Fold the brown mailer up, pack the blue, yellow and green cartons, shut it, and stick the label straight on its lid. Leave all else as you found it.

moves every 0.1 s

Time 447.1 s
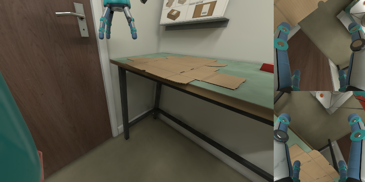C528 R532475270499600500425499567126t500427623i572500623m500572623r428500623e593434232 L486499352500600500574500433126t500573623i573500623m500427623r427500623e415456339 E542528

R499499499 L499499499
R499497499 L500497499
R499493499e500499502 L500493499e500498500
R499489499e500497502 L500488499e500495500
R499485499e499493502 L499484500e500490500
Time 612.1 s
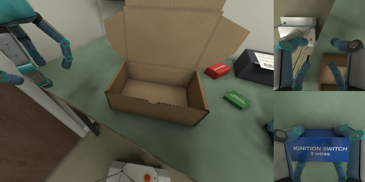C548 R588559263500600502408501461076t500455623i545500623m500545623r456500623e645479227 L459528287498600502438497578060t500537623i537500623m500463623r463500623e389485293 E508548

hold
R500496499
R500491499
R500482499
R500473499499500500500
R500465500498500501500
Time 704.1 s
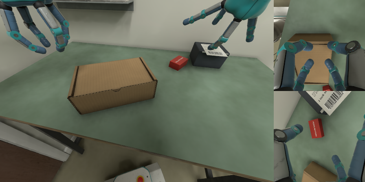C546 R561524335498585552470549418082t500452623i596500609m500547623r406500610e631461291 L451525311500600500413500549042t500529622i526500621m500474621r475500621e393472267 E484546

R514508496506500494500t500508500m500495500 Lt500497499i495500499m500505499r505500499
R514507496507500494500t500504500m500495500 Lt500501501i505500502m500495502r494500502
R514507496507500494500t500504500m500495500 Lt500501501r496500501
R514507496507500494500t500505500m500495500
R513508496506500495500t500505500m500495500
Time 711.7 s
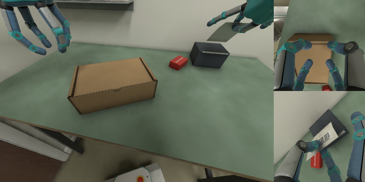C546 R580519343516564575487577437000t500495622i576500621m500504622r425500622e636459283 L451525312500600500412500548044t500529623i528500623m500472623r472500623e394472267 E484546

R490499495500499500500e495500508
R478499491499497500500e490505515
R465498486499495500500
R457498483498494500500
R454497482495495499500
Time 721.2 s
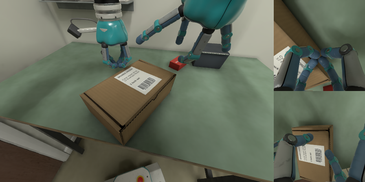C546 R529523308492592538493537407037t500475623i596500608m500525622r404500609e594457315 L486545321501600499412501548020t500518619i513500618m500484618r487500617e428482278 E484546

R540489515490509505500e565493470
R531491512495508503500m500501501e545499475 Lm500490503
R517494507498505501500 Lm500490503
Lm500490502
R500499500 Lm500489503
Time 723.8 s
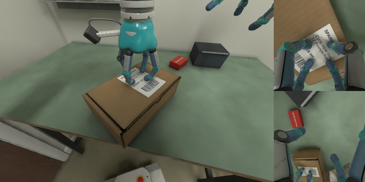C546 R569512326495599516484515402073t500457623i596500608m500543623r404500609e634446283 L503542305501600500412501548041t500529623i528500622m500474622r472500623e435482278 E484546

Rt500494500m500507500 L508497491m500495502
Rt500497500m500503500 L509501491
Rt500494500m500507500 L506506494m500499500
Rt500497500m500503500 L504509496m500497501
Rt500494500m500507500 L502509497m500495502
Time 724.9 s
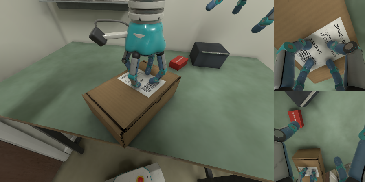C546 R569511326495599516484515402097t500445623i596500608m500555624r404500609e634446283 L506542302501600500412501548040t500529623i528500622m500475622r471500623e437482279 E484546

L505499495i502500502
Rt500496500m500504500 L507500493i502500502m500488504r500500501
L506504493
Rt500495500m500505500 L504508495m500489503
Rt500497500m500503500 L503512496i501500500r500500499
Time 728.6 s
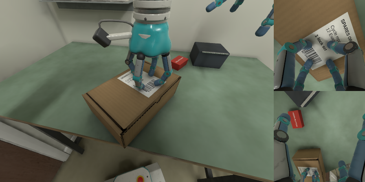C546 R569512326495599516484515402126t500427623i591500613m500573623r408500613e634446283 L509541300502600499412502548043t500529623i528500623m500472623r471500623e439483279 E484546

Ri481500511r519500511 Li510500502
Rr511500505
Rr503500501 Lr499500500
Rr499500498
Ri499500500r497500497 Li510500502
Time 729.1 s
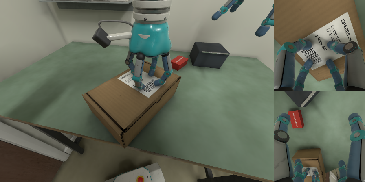C546 R569512326495599516484515402126t500427623i573500623m500573623r431500626e634446283 L509541300502600499412502548043t500529623i528500623m500472623r471500623e438483279 E484546

R500500501r497500497 L501511498
R497502501499499501500 L501510498
R493506502499498502500t500502500i497500501m500497501r501500499 L500507498501501502500t500501500i510500502m500472503r498500500
R489509503498498503500t500506502i491500503m500490503r508500502 L499502499501502502500i510500502
R486510504498497504500t500502501i497500501m500497501r502500501 L498497498502504501500t500503500i511500502m500470502r497500500
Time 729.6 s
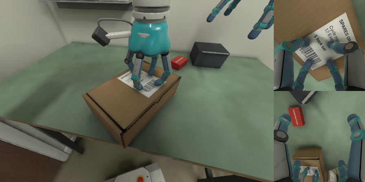C546 R566514327492599514486513402126t500430624i570500624m500570624r431500624e632448286 L508541300501600500413501549049t500529623i535500624m500467624r470500623e438482278 E484546

R484510504498497504500t500506502i490500503m500491503r509500503 L497491497504508501500i503500500m500473501
R484510503498497504500t500499499i502500499m500502499r498500499 L496487496505510501500t500505500i498500499m500485499r496500500
R484511503498497504500t500506501i492500502m500492502r509500502 L495484496504511501500i495500498m500512498
R484511503498497504500t500498499i505500498m500504498r495500498 L492486494504511501500t500505500i499500499m500518498r495500500
R484511503498496504500t500506501i492500501m500492501r508500501 L488490489504511501500i500500499m500517498
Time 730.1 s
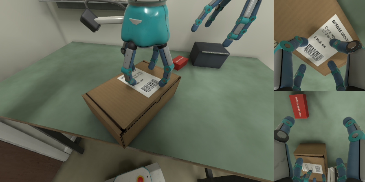C546 R556521329484598509491508401115t500434625i564500626m500563626r437500626e628453292 L506535298501600507423496564068t500535623i536500624m500453625r466500623e434478279 E484546

R484511503498496504500t500498498i505500497m500505497r495500497 L485493486504511501500t500505500i504500500m500507499r494500500
R484510504498497504500t500502500i499500500m500499500r501500500e489506512 L483496484504511501500
R484511504498497504500t500508500i491500501m500491501r509500501 L483497483504511502500t500505500i505500500m500497500r494500500e480501497
R484511503499497504500t500501499i501500499m500502499r498500499 L483497484504511502500t500504500e481501497
R484511503499497504500t500505500i495500501m500495501r505500501 L483497484503511502500t500506500i506500500m500495500r494500500e481498497
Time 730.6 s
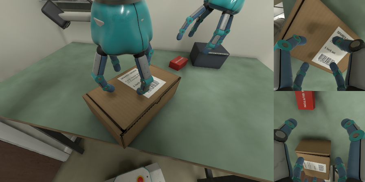C546 R547528331477597504498504400105t500440625i559500626m500559626r441500626e623458298 L496533290501599515439489578069t500541623i541500623m500459624r459500623e423476278 E484546

R484510504499497504500t500497499i506500498m500507498r493500498 L483497484503511502500t500504500r496500500e481496497
R484511503498497505500t500504500i498500500m500497500r502500500 L482497483504511502500t500505500i506500500m500494500r494500500e483494497
R484511503498497505500t500497499i504500498m500504498r496500498 L482497483504511502500r496500500
R484510503499497504500t500499499i500500498m500500498r500500498 L483497484504511502500t500505500i505500500m500494500r494500500
R484510503499497504500t500501500i500500499m500501500r500500499 L483497484504511503500t500504500r496500500
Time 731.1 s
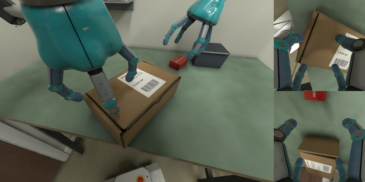C546 R538534334469595499503500400110t500438624i562500624m500562624r438500624e617464303 L487531282501598522457481588082t500548623i548500624m500452624r452500623e413473276 E484546

R485511503499497504500t500500499i500500499m500501499r499500499 L483498483503511503500t500506500i506500500m500495500r495500500
R489511502499498503500m500500499r500500499 L484501484503511503500
R493512500499498502500t500499500 L485505484504511503500t500505500i506500500m500494500r494500500
R496512499t500499500 L486508484504510503500
R498512499 L486511484504510503500t500505500i505500500m500494500r494500500
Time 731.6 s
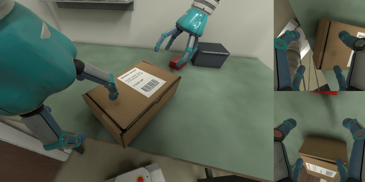C546 R532540335464593496508498400110t500439623i562500623m500562623r439500623e613469306 L479533274501596528476473593095t500554624i554500624m500446624r446500624e407472274 E484546

R500512498 L486511485504510503500
R500512498 L486511485503510504500t500505500i505500500m500495500r495500500
R499512498 L487513486502510505500
R499512498 L490516489502508504500t500503499i504500499m500497499e498506498
R500512498 L493520493503505502500e499512497
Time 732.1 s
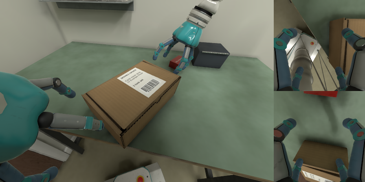C546 R532548334464593496508498400110t500438623i562500623m500562623r438500623e612474306 L471541266500594534497466594108t500560623i560500624m500439624r439500624e403476272 E484546

R500512498 L497523496502503500500t500501500e499516496
R499512498 L500526498m500499500e500518496
R499510499 L501523500
R500507499 L501517500
R500504499 L501510500
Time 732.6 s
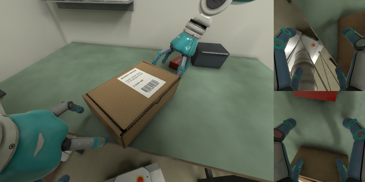C546 R531555334464593496508499400110t500438623i562500623m500562623r438500623e611477307 L470554265501593536499464593110t500562623i562500623m500438623r439500624e403484270 E484546

hold
L500500499501500500500
L500499499
hold
hold
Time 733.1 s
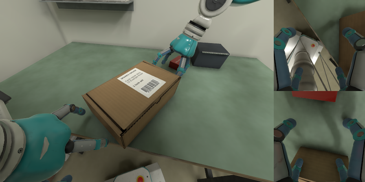C546 R531555334464593496507499400110t500438623i562500623m500562623r438500623e611478307 L470555265501593536499464593110t500562623i562500623m500438623r439500624e403486270 E484546

hold
R500498499
hold
R500498499
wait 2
R498499498 L502499501
R497499496 L503499503
R496498494 L505498505
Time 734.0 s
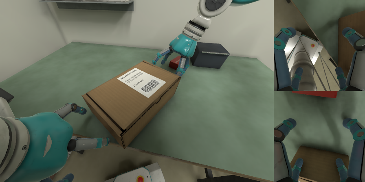C546 R531555333464593496507499400110t500438623i562500623m500562623r438500623e611478307 L471555266501593536499464593110t500562623i562500623m500438623r439500624e404486270 E484546

R495498494 L505498505
R496499495 L504499504
R497499496 L503499503
R497498497 L503499502
R498498497 L502499501
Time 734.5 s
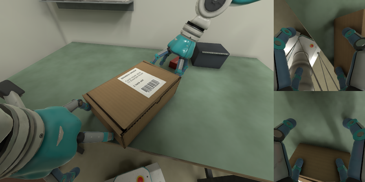C546 R529555331464593496507499400110t500438623i562500623m500562623r439500623e610478307 L473555268501593536499464593110t500561623i562500623m500438623r439500624e405485271 E484546

L502499501r499500499
Lr498500499
Rm500501500r498500500 Lt500501499
Rr498500501 Lt500502499
Lr497500499
R498499498 Lr496500500
R498500497 L502499502t500503500
R498500496m500502500r497500499 L502499503
R498500495500501500500 L502499505500501500500r495500499
R500500494500504501500 L499499509500503500500t500504500
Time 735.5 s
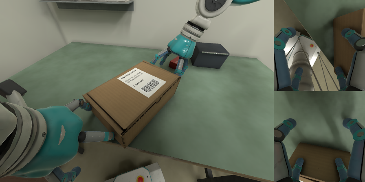C546 R529555330464593497507499400108t500438623i562500623m500560623r440500624e610478307 L473555269501593536500464593108t500560623i562500623m500438623r440500624e405485271 E484546

R502500493500506501500 L495499514500506500500
R503500492500508500500m500505499r496500499e505496498 L492499518501509500500t500505499r494500498e487481499
R504500490500511500500m500506499r495500499 L490499521501511499500t500506499r493500498e485481496
R505499489500512500500m500508499 L489499524500512499500e482480494
R505499488500513500500r494500499 L489498526500513500500t500508498
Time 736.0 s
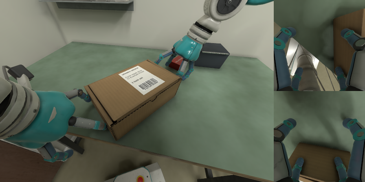C546 R532555328464593502491499400105t500438623i562500623m500557624r440500624e614476305 L468555276507593535514464592107t500559624i562500623m500438623r440500623e397476268 E484546

R504500488500514501500m500510498 L489498527500514500500
R503499488500514501500r493500498 L490498527500514499500t500509498r492500498
R502498488499513500500m500511497 L492497526500514498500e494480497
R500497490497511499500m500512497r493500498 L494495525498512498500
R499495493494509498500m500513497 L497493522495510497500t500509498r491500498
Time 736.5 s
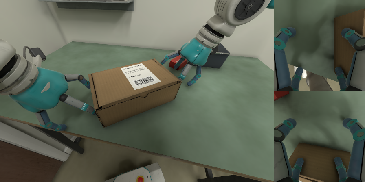C546 R536554324467594510465498406106t500438623i562500623m500558624r440500623e618476302 L461555291516594530538466586108t500560623i562500623m500438623r440500623e391465266 E484546

R497494496492507497500m500513497r492500498 L498492519493508496500t500509498
R495493499490504497500m500514496 L500491515491505495500t500510498r490500498
R494491502488502497500r492500498 L502490511489503495500
R494490505487501496500m500514496r491500498 L502489510488501495500r489500498e506487503
R493490507485500496500 L503488510487501494500e505496503
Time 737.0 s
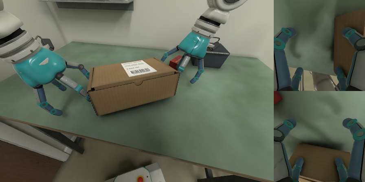C546 R536551325474596495457483411108t500438623i562500623m500560624r439500623e614474305 L458552298524597510542480588110t500562623i562500623m500438623r440500623e393456266 E484546

R492490508484500496500m500514496 L502489510486500493500r489500498e501506501
R491490508484500495500r491500498 L502490511485500493500
R491491508484500495500 L502491511484501493500r489500497
R491491509484500496500 L503490512484501493500
R491492509484501496500m500514496r491500498 L503492510485500494500
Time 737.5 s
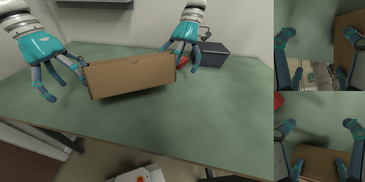C546 R535547329483593466455462419110t500438623i562500623m500561623r439500623e603475311 L456547303534592482542503591111t500562623i562500623m500438623r439500624e393462267 E484546

R491493509485501496500e467504512 L503493510486500494500r488500497
R491494508486500496500 L503494510487501494500t500507499
R491495507487500496500 L503494509488501494500
R492496506489501497500 L504496508489500495500r489500496
R492496505492501498500 L505496506492500496500r489500496
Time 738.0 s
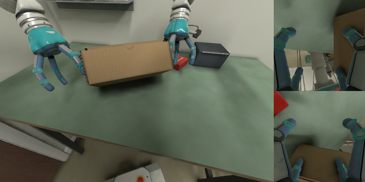C546 R533546334490583445451448430110t500438623i562500623m500562623r438500623e587480316 L455546307541583462542520588111t500562624i562500623m500438623r438500624e400472271 E484546

R492496502494501499500 L505496504495501497500
R493497500496501499500 L506496502497501497500
hold
Rr493500498 L507497499499501498500t500507498
Lt500506498
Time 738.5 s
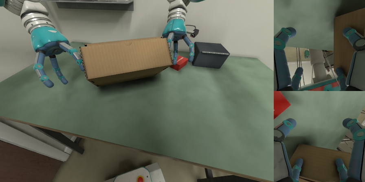C546 R533545335492578438450443435110t500438623i562500623m500562623r437500623e582481316 L454546309543578455542526587111t500562624i562500623m500438623r438500623e403474272 E484546

hold
hold
R494498497501501501500r494500498 L507498499502501499500
R495498495503501501500 L508498497503501500500
R496498493506500502500 L508497495506500501500
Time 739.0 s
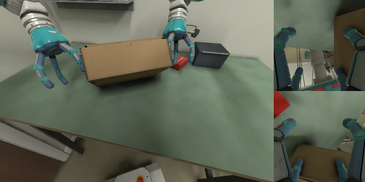C546 R533546335491580441450445433110t500438623i562500623m500562623r437500623e584481316 L455546308542580457542524587111t500563623i562500623m500438623r438500623e402474271 E484546

R496499492508500503500 L509498493508500502500
R496499490510501504500 L509498492510501502500
R497499488511501505500r494500498 L509499491512501503500t500505499
R498500487513501505500 L510500490514500504500r490500498
R498501486515501505500r495500498 L510501489515500504500
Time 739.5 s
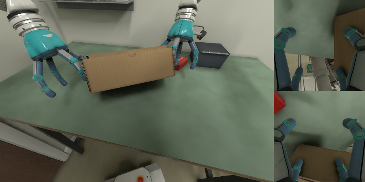C546 R534547331486590459453458422110t500438623i562500623m500561623r437500623e597477313 L456547304536590476541508591111t500563623i562500623m500438623r438500623e395466268 E484546

R498502486515500506500m500514495r495500499e523492492 L510502488516500504500
R498503486516500506500e522492491 L510503489516500504500t500504499
R498504486516500506500e521495490 L509504490516500505500
R497504486516500507500r495500499e519496490 L509504490517500505500t500504499
R498505486515500507500m500514496r495500499 L509504490517500505500r490500497
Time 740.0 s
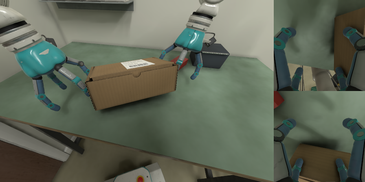C546 R536551326476596488457478413111t500438623i562500623m500562623r438500623e610474308 L458551299526596503543485589111t500563623i562500623m500438623r439500624e393456267 E484546

R497505487514500506500 L509504491516500504500t500503499
R497505489513500505500 L508505492514500503500
R496505490512500505500 L508505493513500503500
R496504491511500505500 L507504495511500503500e500510502
R496503492509500504500 L507503496509499502500e501513502
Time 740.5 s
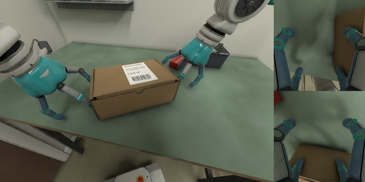C546 R537554323469595510458496410111t500438623i562500623m500563623r439500623e618474303 L459555295519595525545469584111t500563623i562500623m500438623r439500623e396454268 E484546

R496501494506500503500m500512497r494500499 L507501498507499501500t500503500r489500497e499512501
R496500495503499503500 L506499499505500500500t500502500e501510501
R497499496 L504499499e499505500
R500498498500500501500m500511497 L501498498e498501499
R504498500 L496498498t500502500
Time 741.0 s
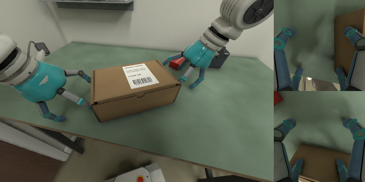C546 R538555322467593514458499409114t500438623i562500623m500566623r436500623e620476301 L458555294519593531546464581112t500564623i562500623m500438623r436500623e394457267 E484546

R508498501m500509497 L492498497t500501500r490500497
R508495501m500505498r499500500 L493495496499499500500t500498501r494500498
R505490501499501498500m500495501r503500501 L495490497498499501500r504500501
R505484501498500497500m500491503r504500501 L497482498497499502500t500498500r509500502
R506478501498500496500t500497500i502500500m500493502r502500500 L497475498495499502500e508468499
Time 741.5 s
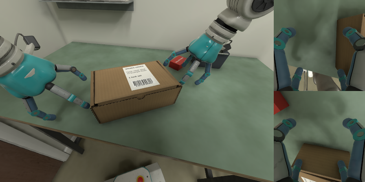C546 R541550323470594513458499409116t500438623i562500623m500567622r436500623e622472300 L455550293517595527545468583111t500562623i562500623m500438623r434500622e393453265 E484546

R507473500498501496500m500496502 L499468498492499504500
R507471499498500496500t500496500i505500500m500501501r497500500 L504465499491499505500r503500501
R506470499498500496500t500497500 L515469502492499504500
R505471499498500496500t500497500i504500500m500503500r496500500 L524478505494499504500
R505471498498499496500t500497500i503500500m500503500r497500500 L534486507496499504500e534491514
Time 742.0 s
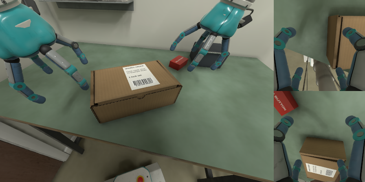C546 R545535323477597509457499410122t500432623i568500623m500568623r432500623e623462299 L462535295508599515545483588110t500562623i562500623m500438623r438500623e404435267 E484546

R506470499498499496500t500497500r497500500 L541492508497499503500e539499517
R506471499498500496500t500496500i503500500m500503500r496500500 L544494509497500502500e539504516
R505473498498500497500 L543495509497500502500
R504479498499500497500t500498500i503500500m500503500r498500500 L540498509498500502500
R503486499499500498500t500499500 L538500509498500502500
